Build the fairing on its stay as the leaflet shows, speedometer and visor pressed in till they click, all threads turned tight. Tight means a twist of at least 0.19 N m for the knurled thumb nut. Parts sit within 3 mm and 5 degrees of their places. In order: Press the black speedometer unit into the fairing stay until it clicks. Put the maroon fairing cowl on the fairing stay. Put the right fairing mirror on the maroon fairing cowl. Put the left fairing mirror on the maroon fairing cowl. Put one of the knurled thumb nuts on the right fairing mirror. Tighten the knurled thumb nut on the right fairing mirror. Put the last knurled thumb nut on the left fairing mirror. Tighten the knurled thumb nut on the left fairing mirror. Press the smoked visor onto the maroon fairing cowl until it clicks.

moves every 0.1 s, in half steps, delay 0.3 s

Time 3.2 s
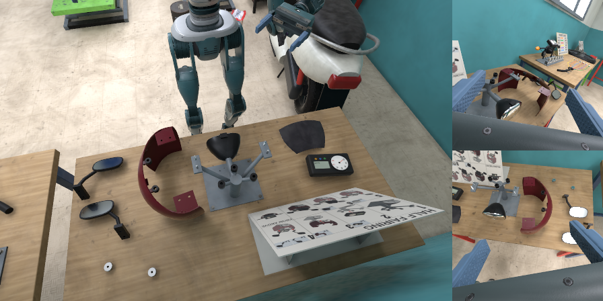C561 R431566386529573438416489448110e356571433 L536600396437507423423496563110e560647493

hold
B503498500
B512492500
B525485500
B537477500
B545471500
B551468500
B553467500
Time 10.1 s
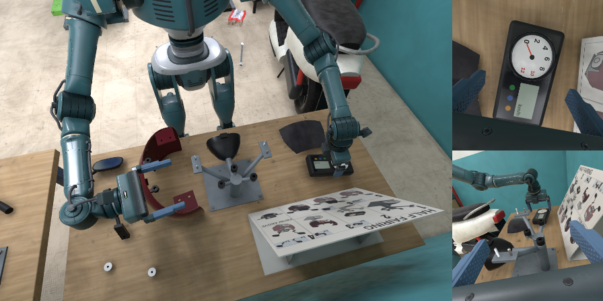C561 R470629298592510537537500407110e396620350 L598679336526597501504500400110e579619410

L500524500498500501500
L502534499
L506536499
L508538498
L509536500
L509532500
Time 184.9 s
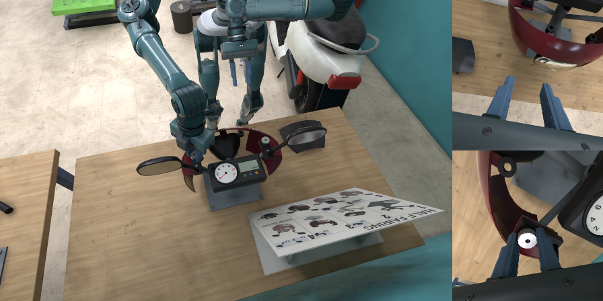C561 R477644323494599489570496428024e444586396 L514633385512577438402499481036e583587423

R497498504491614487500
R497498504491614487500
R497498504491614487500
R497498504493614488500
R497498504493614488500
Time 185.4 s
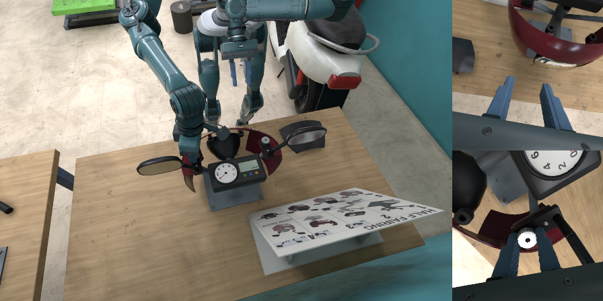C561 R476644324495599489475488404023e443589396 L514633385512577438402499481036e583587423

R497498504493614488500
R497498504493592490500
R496498502495548496500
hold
hold
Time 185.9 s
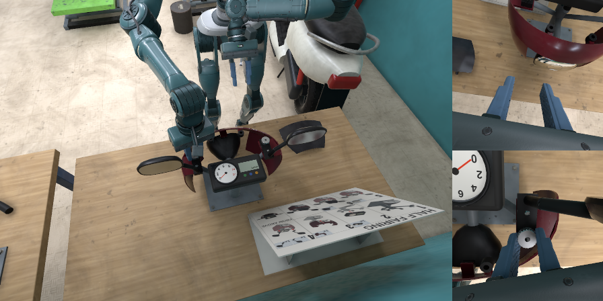C561 R477644324496599489405492470023e443590397 L514633385512577438402499481036e583587423

R496496502498548496500
R498496501496586493500
R496496502496570493500
hold
R496496502498510501500
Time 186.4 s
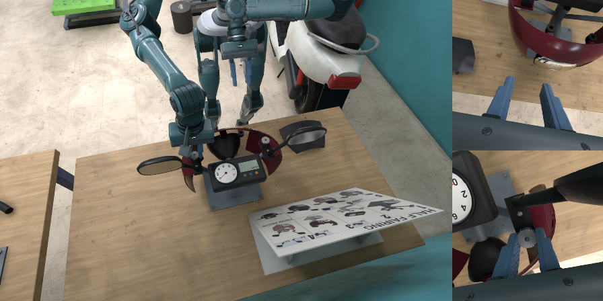C561 R477644324496599488400496502023e443591397 L514633385512577438402499481036e583587423

hold
hold
R496496500501506502514
hold
hold
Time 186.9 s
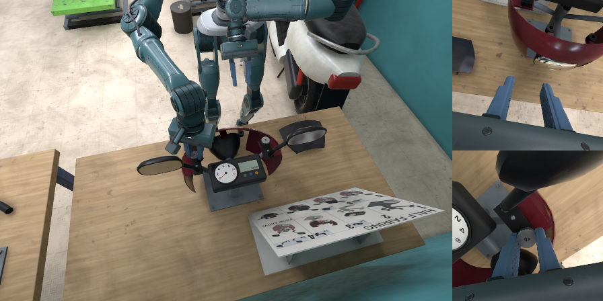C561 R477644324496599488402498521022e443591397 L514633385512577438402499481036e583587423

hold
R501498502
R501488502
R500474504
R503454505
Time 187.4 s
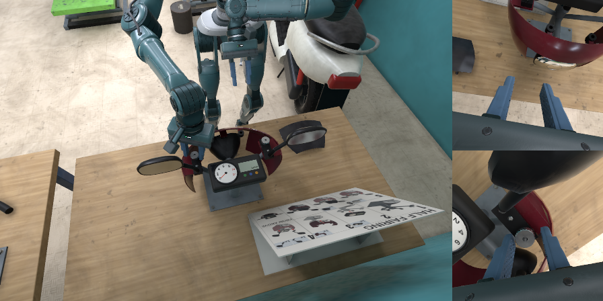C561 R477644324495599489403497523036e443591397 L514633385512577437402499481036e583587423

R504442507
R503448505
R502462504
R501482502500500500500
R500494500
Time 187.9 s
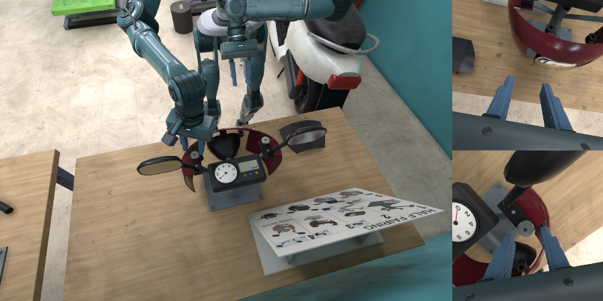C561 R477634326495599488403497523036e441587396 L514633385512577437402499481036e583587423

hold
hold
R500500500
B499498503
B499494508
B499489515
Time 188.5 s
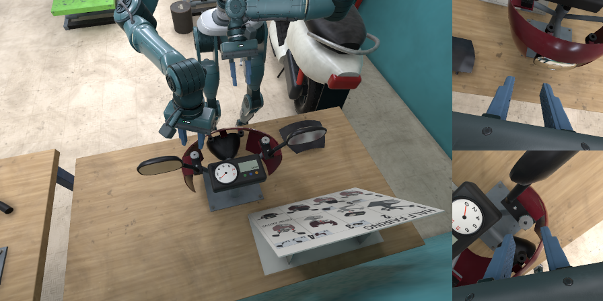C561 R477630326495599488403497523036e441586396 L514633385512577437402499481036e583587423

B498484521
B498479527
B498475532
B497471536
B497468540
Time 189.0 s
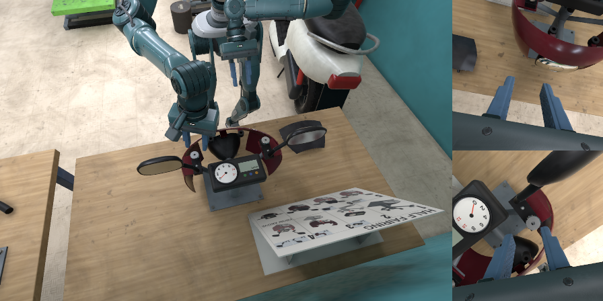C561 R481630324495599488402497518036e441586392 L515633385515577438403499475036e581587427

B497466544
B497464547
B497462548
B497461549
B497461550
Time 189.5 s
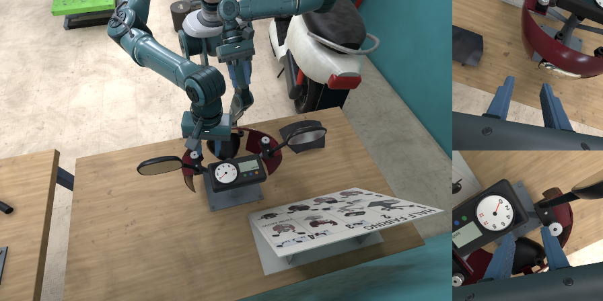C561 R491630318497599488400497503036e441586379 L515633384524577441408499461036e574587435

B497462550
B497462549
B497464547
B497466544
B497469540
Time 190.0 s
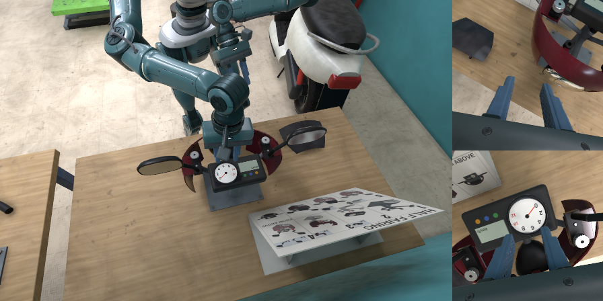C561 R503630314499599487401497485036e443586365 L515633382535577447416499445036e564587444

B498472536
B498476531
B498479526
B498484521
B499489515
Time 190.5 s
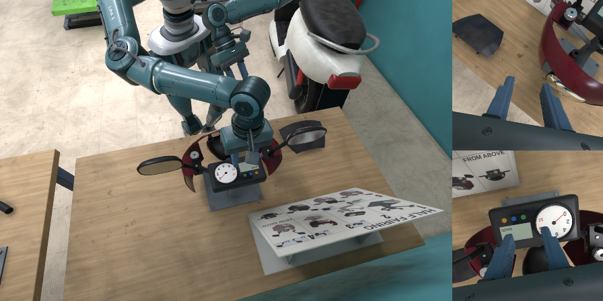C561 R513630312501599487404497471036e447586354 L515633381542577452425499434036e555587449

B499494509
hold
hold
hold
hold
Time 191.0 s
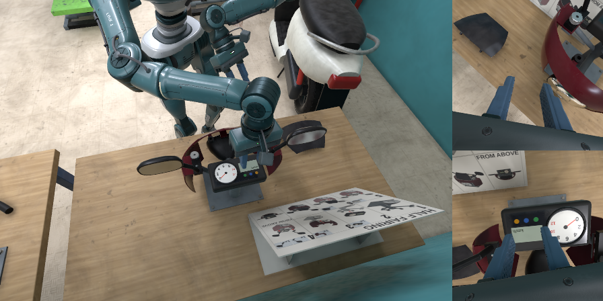C561 R517630312502599487406497466036e448586350 L516633381544577454429499430036e552587451

L513502495499500503504
L532504487498498505500
L559508479495494512500
L580514475493492520500
L593518479491490525500
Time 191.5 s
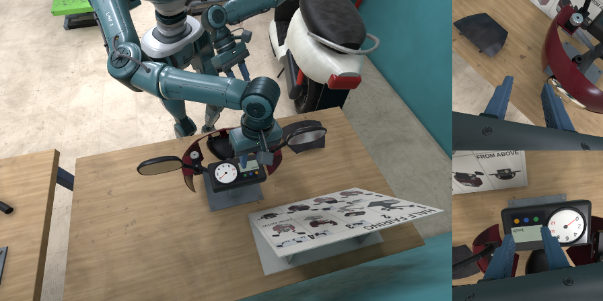C561 R517630312502599487406497466036e448586350 L519634380543578454429498430040e554587452

L594522486488490529500
L590524490487490530500
L588526496485488531500
L582528501483488532500
L576528507483488532500
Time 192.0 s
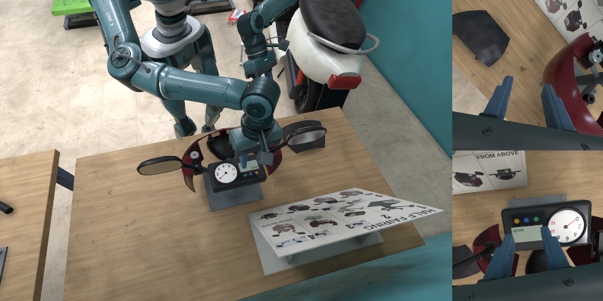C561 R517630312502599487406497466036e448586350 L542638375529582450438476425040e564592468

L571530510482488530500
L567530511482488530500e511518555
L564534513482488530500
L561532517482488530500
L555538523481488528500
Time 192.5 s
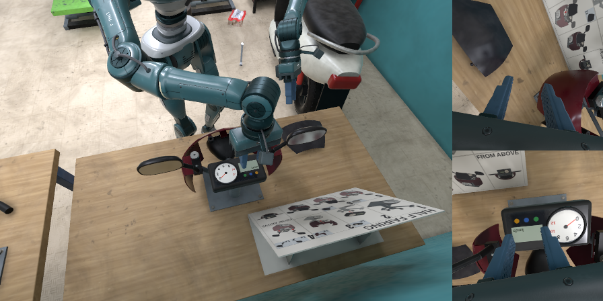C561 R517630312502599487406498466036e448586350 L562646377512579440457449425040e569598484

L553538523479488529500
L549544528479488529500
L546546530478488527500
L539554538478488527500
L533558544477486526500
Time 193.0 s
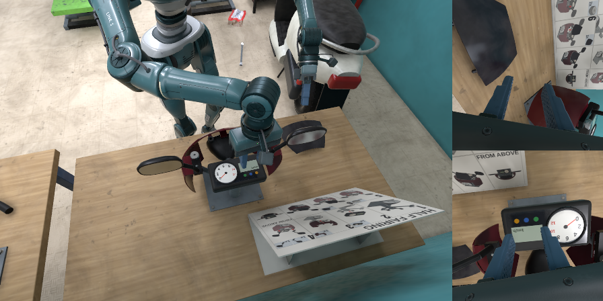C561 R517630312502599487406497466036e448586350 L577656383499568427482428433040e568604496

L520566550477488526500
L509572550480490522500
L497570529485492515500
L489562501489496508500
L489542479
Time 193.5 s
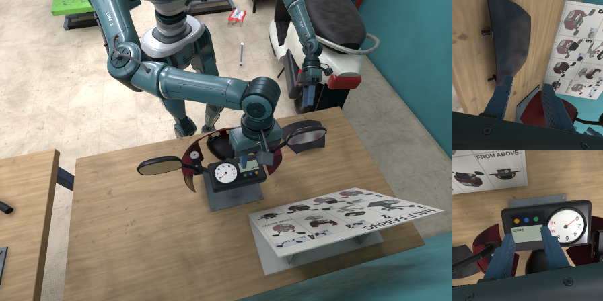C561 R517630312502599487406497466036e448586350 L584672395494552415507415448040e560619507

L494524472498500501500
L499508478
hold
hold
hold
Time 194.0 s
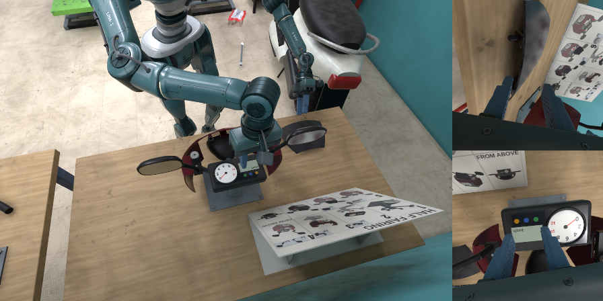C561 R517630312502599487406497466036e448586350 L582682391494547412511413452040e553627501

L498504492500498500500
L497508481
L495512473
L498514471497500499500
L497514470
L498514471
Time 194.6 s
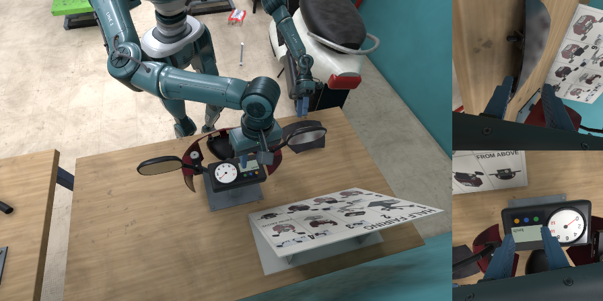C561 R517630312502599487406497466036e448586350 L582683389495547412512413452040e552628497

L500512475
L500512479
hold
hold
hold
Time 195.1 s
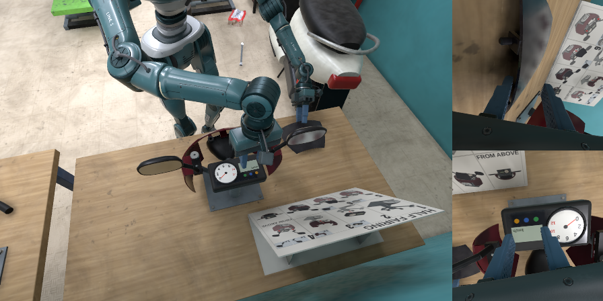C561 R517630312502599487406497466036e448586350 L582687382495546412512412453040e548629487

hold
L500490496502500499460
L501478490
L503468489500500500500
L503466489
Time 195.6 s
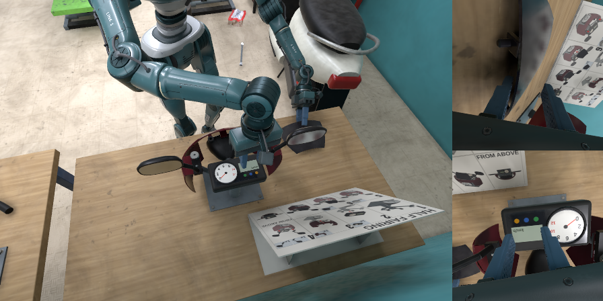C561 R517630312502599487406497466036e448586350 L582687381495547412512413453038e548628487

L501468490
L501472490
hold
L499496498
hold
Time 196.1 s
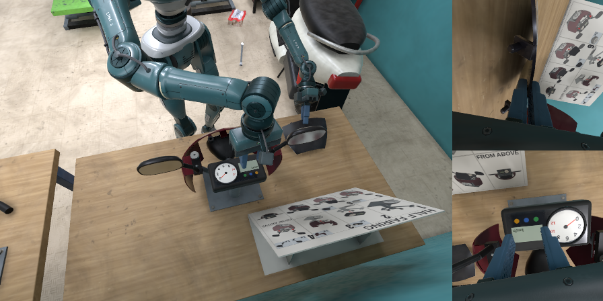C561 R517630312502599487406497466036e448586350 L582679378495547412511412453003e552625488

hold
hold
hold
R500500500500500500494 L502482499
L502462499
R497498499 L503440501
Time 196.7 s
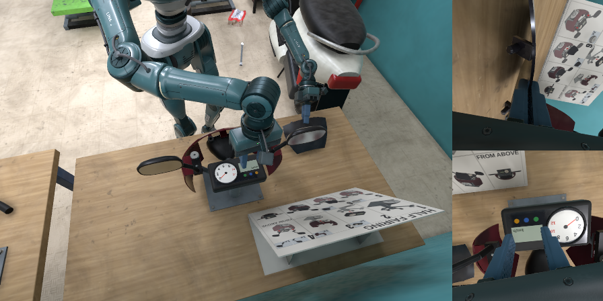C561 R517630312502599487406497466036e448586350 L582678378495547412511413453003e553625488

R495496498499498498500 L499426503497502499500
R486492494497496495500 L497408504496504497500
R477488492495492491500 L495396503494508494500
R470482491493488488500 L491388500491510491500
R468476492491486484500 L486388499487512489500
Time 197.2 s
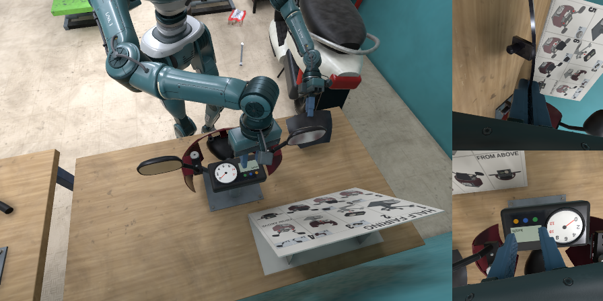C561 R516630311504599486406499465030e446586349 L582662378494546411510412454003e561616495

R467470493491482480500 L478388496483516484500
R468466495491478475500 L471390493481520481500
R468462499489478472500 L467400490479520482500
R472462504491476471500 L465414489477520483500
R476460506491476471500 L462428489476520481500
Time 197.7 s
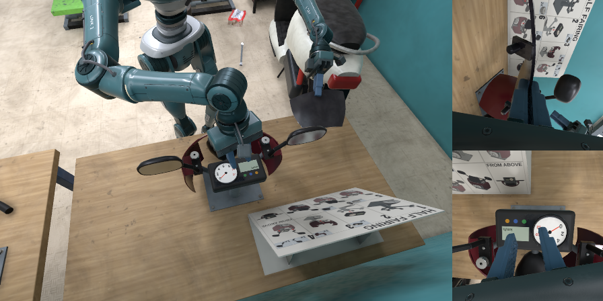C561 R508623309522596481413510452030e427587346 L578633377488536408494407464003e568606501

R480460509493476470500 L458438486474522482500
R481460510495476469500 L457448484475522484500
R482462512497476470500 L457454484474522485500
R483462516497476470500 L457460484472520486500
R486460517499474469500 L455464483473520487500
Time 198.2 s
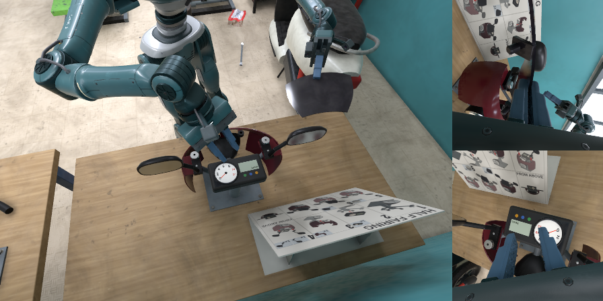C561 R501612311551584481431527433030e406588347 L568614374475520405474404487003e566609500

R487460518499474469500 L453468484473520487500
R488460520502476470500 L453470484471520488500
R492460523504476469500 L453476484472520490500
R493460524504476469500 L450478484472522490500
R493460524506476469500 L449482482471520493500
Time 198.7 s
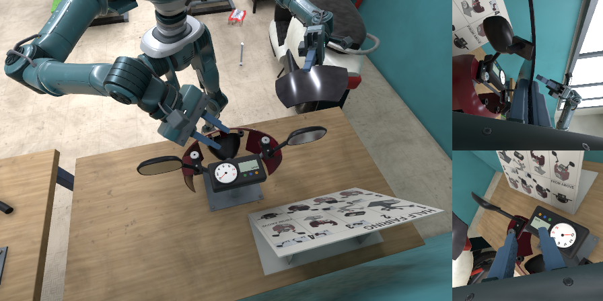C561 R498602315575566494457542420030e391586351 L556605370459501409462409516003e559618492

R495460528506476469500 L448482483471520493500
R496460530509476470500 L448482483471520493500
R499460532509474470500 L447484481469520494500
R501458536512474471500 L445484477470520496500
R505460538512476471500 L442484477471522497500
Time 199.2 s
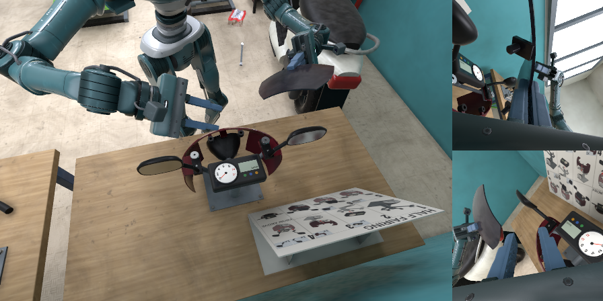C561 R496591322590542514488554416030e385587354 L543600366442482421462420546003e551623479

R511460542513476473500 L439480476472522499500
R515464544514478475500 L441478475472518499500
R515472537512482480500 L452480478479514500500
R515482528507488487500 L465484485487510500500
R510490515503494494500 L482492492493504499500
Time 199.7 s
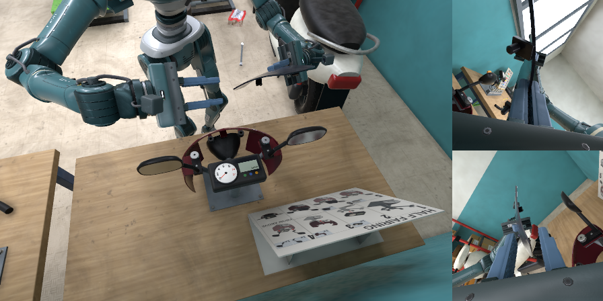C561 R498581332591516537521561423030e389593354 L527596359428465440471436571003e541622463

R504496507 L494496497
L500500500500500500500
hold
R501500502
R511498503
R522498507
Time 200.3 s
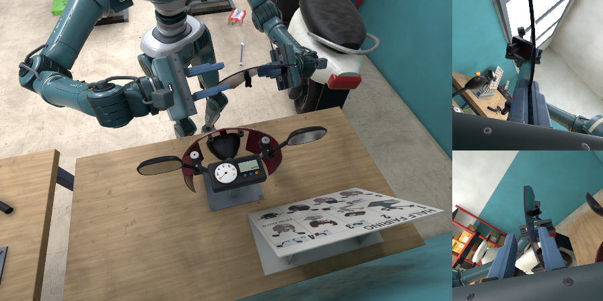C561 R500578336590509543529562427030e391596353 L522594357425462445474441577003e538619458

R533498512503502501500
R543500516
R544500519
R542502518
R534504516
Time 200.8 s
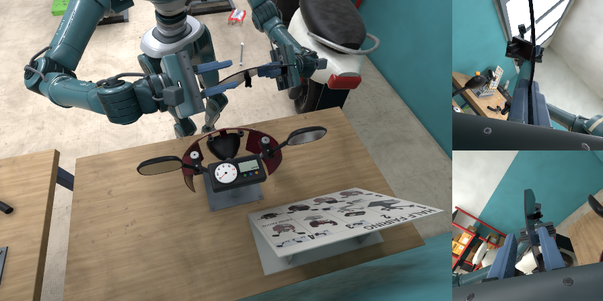C561 R506578338590509542528563428030e396597352 L522594357426462445474441577003e538619458

R525502514
R513502507
hold
hold
hold
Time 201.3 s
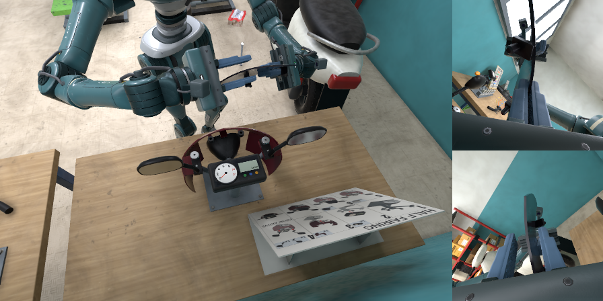C561 R514579342590509543528563428030e401599351 L522594357426462445474441577003e538619458

hold
R500500500500500500470
hold
hold
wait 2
R501498502
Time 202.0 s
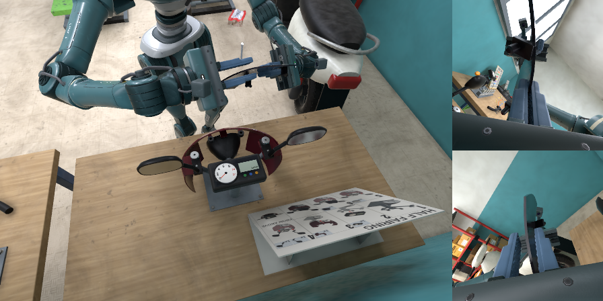C561 R514579342590509542528563428012e401599351 L522594357426462445474441577003e538619458

hold
hold
hold
L500500500501502502537
hold
hold
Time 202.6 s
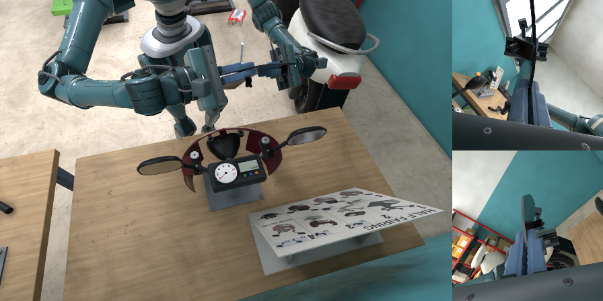C561 R514579342590510541526563427003e401599351 L523594357425462446474442577003e538619458

hold
hold
hold
hold
hold
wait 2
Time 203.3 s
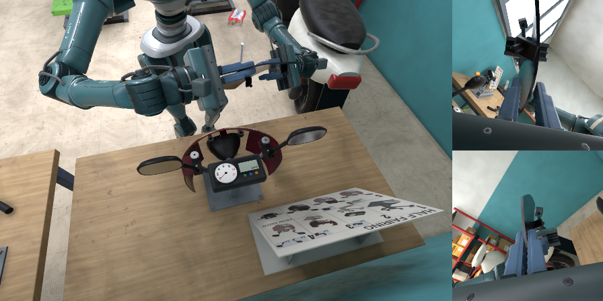C561 R514579342590509543528563428003e402599351 L523594357425461446474441577028e538619458

L506504503
L518510513
L535518527
R500498500 L551526541
R497496495499496507500 L549520549498498492500
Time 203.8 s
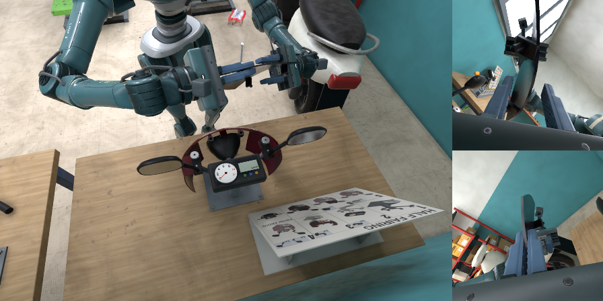C561 R514579342590509542528563427003e402599351 L524595358425461446475441577040e539619459

R492492489496490518500 L530506552493496479500
R490498485493484524500 L511498546489494467500
R488512486492482527500 L504504532487494464500
R487526489490484528500 L503514519489494463500
R488536491490484528500 L502520508489496463500
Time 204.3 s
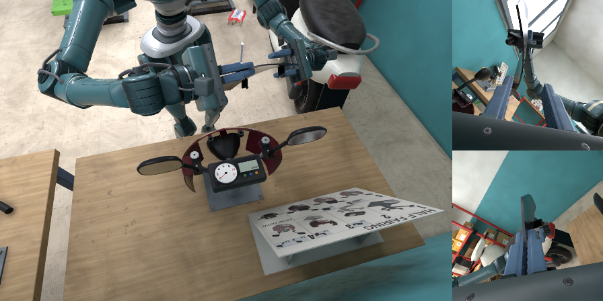C561 R513578340586520548526564427003e405595349 L533598370422469445465449578040e546622469

R489540492489482526500 L504522503489496463500
R489546492489482526500 L504526498490494465500
R487550493486484525500 L505528493490494465500
R486556496486484525500 L504530486490494465500
R487562498485484524500 L506530477492494464500
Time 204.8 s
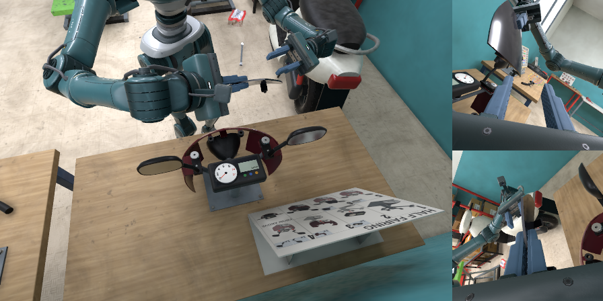C561 R510587338569544557522563425003e414589346 L534603372419491443447471580040e550620473

R490572499484482525500 L504532466492494464500
R492578502486484521500 L503526464494496467500
R495580503491490514500 L502520470496496480500
R496574502497496506500 L501508481499498489500
R498556501 L500504491
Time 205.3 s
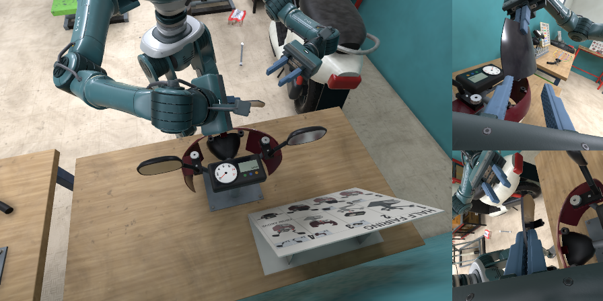C561 R507604337548565559521557421003e420589346 L535611366422512439438496578040e552615469

R500534500
R500514500 L500500500
hold
hold
hold
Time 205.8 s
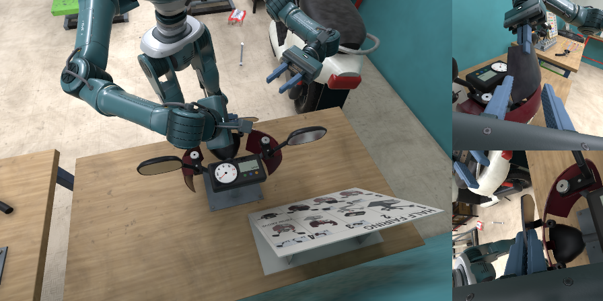C561 R507617337545567559520556420003e420593347 L535612363423515438437500578040e552614467

hold
hold
R500496500
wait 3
R503510496499502503500
R504520495498506505500
R503524496500506504500
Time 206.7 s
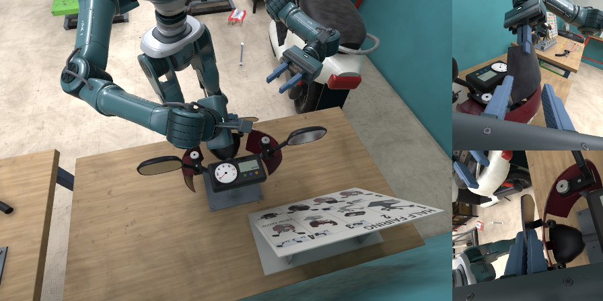C561 R507617337545567559520556420003e420593347 L535612363423515438437499578040e552614467

R501522497500504504500
R501518497
R502514499
R500508500
hold
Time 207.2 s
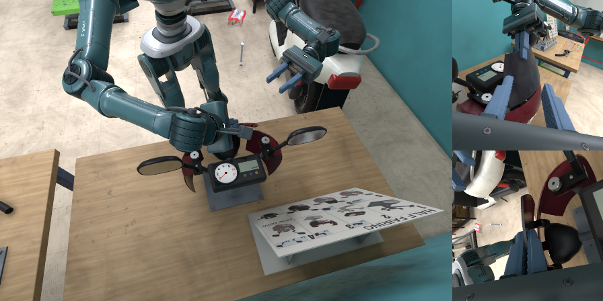C561 R507622336545569557515557419003e421594347 L535612363423515438437499578040e552614467

R500500500
hold
R500500500
R500506500
R500516500
R500524500
R500534500
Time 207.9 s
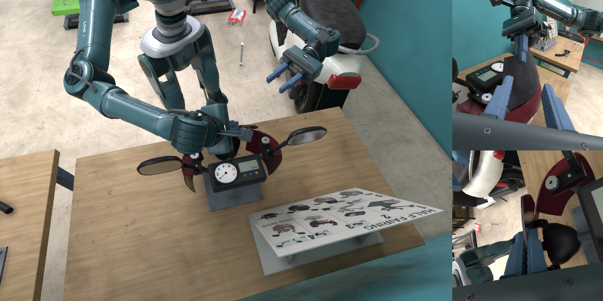C561 R507624336545569557515557419003e421594347 L535612363423515438437499578040e552614467

R500542500
R501548502
hold
hold
hold
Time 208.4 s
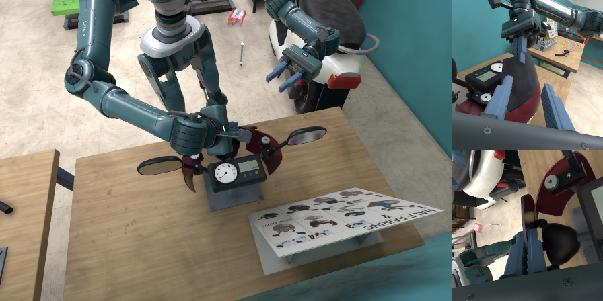C561 R507624336546568557516557419003e421595347 L535611364423515438437500578040e552614467

R503542501
R503534501
R503522501
R501510502
R503502501499500503500
R502494499
R502494499
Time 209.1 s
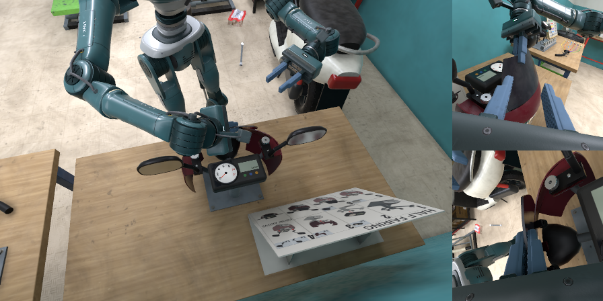C561 R507624336546568557516557419003e420595347 L535612363423515438437500578040e552614467

hold
hold
R502494499499500503540
R502494499499498503540
R502496499499498503540
R500500500500500500535
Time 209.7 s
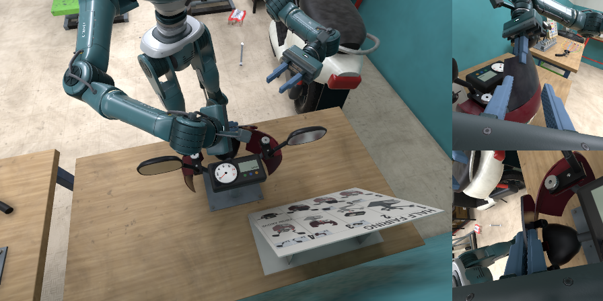C561 R507624336546568557515557419003e420595347 L535612363423515438437499578040e552614467

R498502501500500500500
hold
hold
hold
R499498498
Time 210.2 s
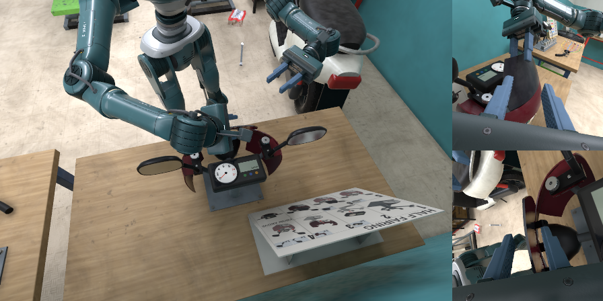C561 R507623336545569557515556419046e420595347 L535612363423515438437499578040e552614467

R495490491
R489478483
R479464473
R473452467
R471440463
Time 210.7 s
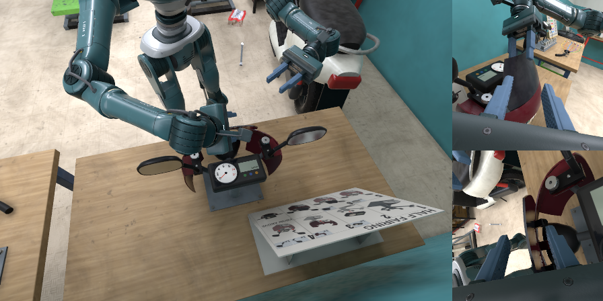C561 R506621335545569557516556419050e420593347 L535612363423515438437499578040e552614467

R472436465
R478448471
R485464481
R493482490
hold
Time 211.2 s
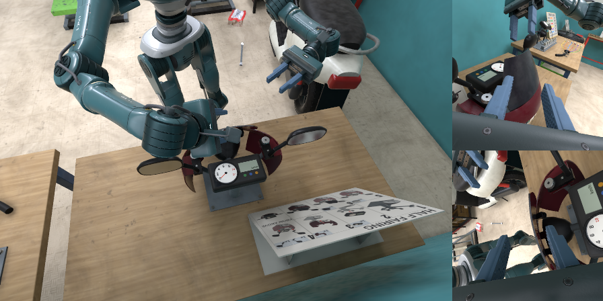C561 R499607326545569557516556419050e420586345 L535612363423515438437499578040e552614467

hold
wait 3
R501502502
hold
R500502500
hold
